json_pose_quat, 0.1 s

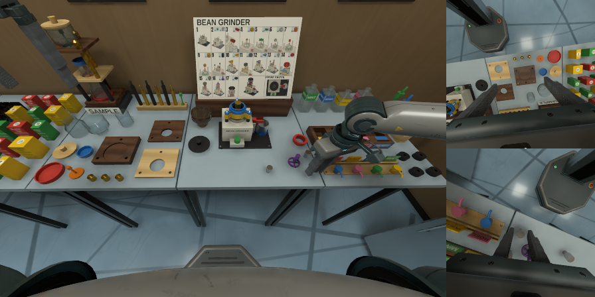R 426 -339 31, 0 0 -100, -26 97 0, 37. L 478 407 352, 0 0 -100, 0 100 0, 128. Base. Camera 129 -1 547, 61 -1 -79, -1 -100 0
{"right": {"position": [0.426, -0.339, 0.031], "rotation": [0.002, -0.129, 0.992, 0.002], "gripper": 0.037}, "left": {"position": [0.478, 0.407, 0.352], "rotation": [0.001, 0.001, -1.000, 0.000], "gripper": 0.128}, "base": [0.000, 0.000, 0.000]}

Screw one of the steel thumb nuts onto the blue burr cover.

{"right": {"position": [0.426, -0.339, 0.030], "gripper": 0.018}, "left": {"position": [0.479, 0.406, 0.352], "rotation": [0.000, 0.001, -1.000, 0.000]}}
